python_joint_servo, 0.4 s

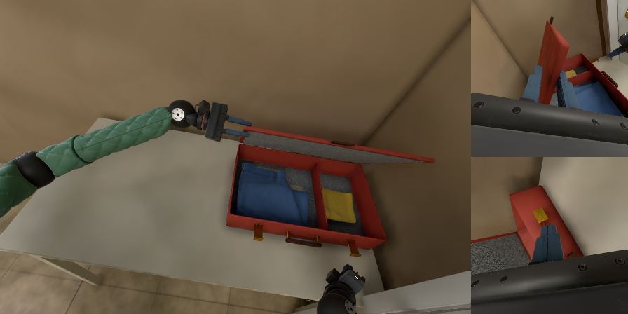R joints 131 102 -146 124 -164 57 -11, 642 -680 101, 75 -42 -51, -44 25 -86, 0. L joints 67 16 -58 89 106 -32 -74, 856 -243 349, 14 -99 -4, -80 -9 -60, 24. Torso joints 606. Base. Camera 357 -304 799, 64 10 -76, 30 -95 12
right.servo_j([2.292, 1.783, -2.541, 2.157, -2.861, 0.989, -0.196])
right.gripper.move(0.000)
left.servo_j([1.162, 0.276, -1.005, 1.548, 1.851, -0.559, -1.300])
left.gripper.move(0.024)
torso.move(0.606)
base.move(0.000, 0.000, 0.000)

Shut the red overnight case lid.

right.gripper.move(0.005)
left.servo_j([1.143, 0.294, -1.041, 1.609, 1.819, -0.601, -1.440])
